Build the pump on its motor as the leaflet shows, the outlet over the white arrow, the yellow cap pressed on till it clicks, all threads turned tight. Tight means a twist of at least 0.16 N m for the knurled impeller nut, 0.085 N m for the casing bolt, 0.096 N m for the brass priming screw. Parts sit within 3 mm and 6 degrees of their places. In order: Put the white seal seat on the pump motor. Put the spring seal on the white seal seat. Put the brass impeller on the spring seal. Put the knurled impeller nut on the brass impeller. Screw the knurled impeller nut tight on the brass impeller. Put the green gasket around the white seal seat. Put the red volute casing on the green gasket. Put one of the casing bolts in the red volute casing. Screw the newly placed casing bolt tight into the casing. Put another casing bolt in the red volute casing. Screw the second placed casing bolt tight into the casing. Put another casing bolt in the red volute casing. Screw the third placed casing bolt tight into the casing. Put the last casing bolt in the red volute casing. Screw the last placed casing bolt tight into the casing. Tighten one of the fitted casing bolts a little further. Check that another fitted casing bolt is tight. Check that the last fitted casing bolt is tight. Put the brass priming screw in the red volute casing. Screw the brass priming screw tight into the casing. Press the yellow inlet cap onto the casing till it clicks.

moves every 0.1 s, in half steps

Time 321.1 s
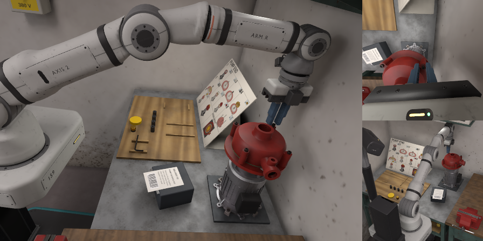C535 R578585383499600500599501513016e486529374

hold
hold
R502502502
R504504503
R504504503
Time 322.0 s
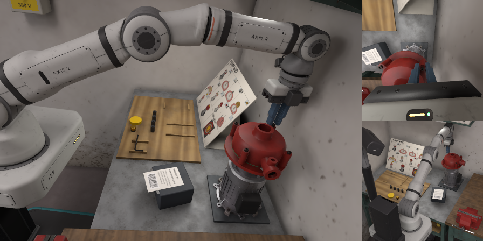C535 R578586383499600500599501513010e487530375

R500498500
hold
R502498500500508500500
R504498501500550500500
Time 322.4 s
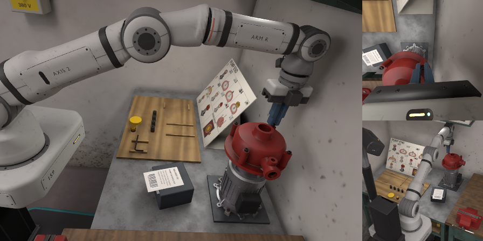C535 R579586383499600500600501506008e487531375

R506498499500594498500
R506498499500614498500
R505498497500618500500
R505498497500618500500
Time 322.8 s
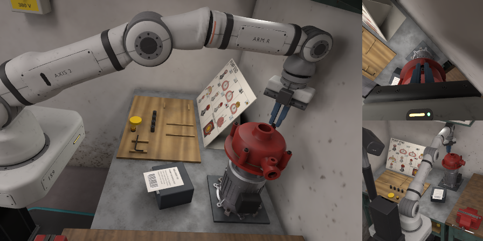C535 R580586383499600501571501429008e488533374

R503498496498618500500
R501498496500618500500
R499500496500612500510
R498500498500570500506
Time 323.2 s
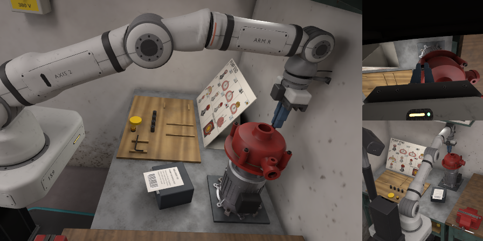C535 R580586381500600500496500400010e488533374

R498500502500524500500
hold
R500500500500492500500
R500498502500450500500
